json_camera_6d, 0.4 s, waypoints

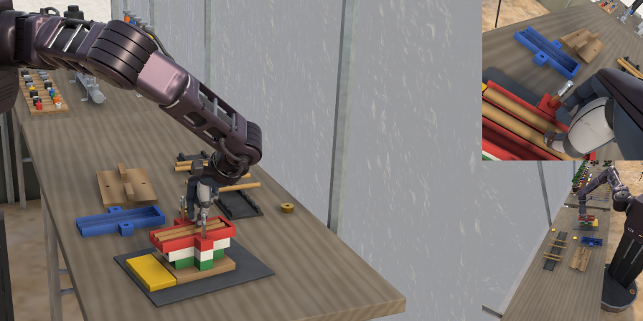R -85 106 1370, -18 95 27, -48 -33 82, 10, tips 13 23 104, 13 55 105, 5 37 61, -8 34 54, -18 33 49. Base. Camera 676, 2 -94 -35
{"arm": {"position": [-0.085, 0.106, 1.370], "rotation": [-0.861, -0.015, -0.508, -0.477, -0.326, 0.816], "gripper": 0.010, "thumb": [0.013, 0.023, 0.104], "index": [0.013, 0.055, 0.105], "middle": [0.005, 0.037, 0.061], "ring": [-0.008, 0.034, 0.054], "little": [-0.018, 0.033, 0.049]}, "base": [0.000, 0.000, 0.000]}

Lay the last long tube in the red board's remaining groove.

{"arm": {"position": [-0.084, 0.052, 1.361], "rotation": [-0.861, -0.015, -0.508, -0.477, -0.326, 0.816], "gripper": 0.011, "thumb": [0.013, 0.023, 0.104], "index": [0.013, 0.055, 0.105], "middle": [0.006, 0.036, 0.062], "ring": [-0.008, 0.034, 0.055], "little": [-0.017, 0.033, 0.049]}, "base": [0.000, 0.000, 0.000]}
